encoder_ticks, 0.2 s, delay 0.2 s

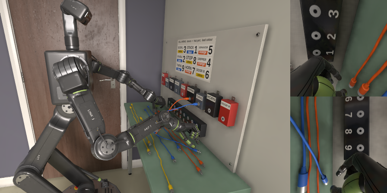R joints 21 26 -26 95 -2 -52 -15, 597 -274 44, 46 -54 -70, 81 58 9, 13, tips 15 28 125, 15 67 126, 7 44 74, -10 40 66, -21 39 59. L joints 65 28 -95 83 11 -89 56, 581 251 44, 8 71 -70, -100 2 -10, 12, tips 15 -28 124, 16 -65 126, 6 -43 74, -10 -40 66, -21 -39 59. Torso joints 445. Base. Camera 176 -890 497, 23 93 -29, 97 -24 2
2283,2349,1757,3124,2025,1459,1877,13,15,28,125,15,67,126,7,44,74,-10,40,66,-21,39,59,2790,2372,970,2998,2169,1039,2681,12,15,-28,124,16,-65,126,6,-43,74,-10,-40,66,-21,-39,59,445,0,0,2048

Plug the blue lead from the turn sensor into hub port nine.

2275,2338,1752,3084,2013,1504,1885,13,15,28,125,15,67,126,6,44,74,-10,41,65,-21,40,59,2790,2372,970,2998,2169,1039,2681,11,16,-27,124,16,-65,126,6,-43,74,-10,-40,66,-21,-39,59,445,0,0,2048
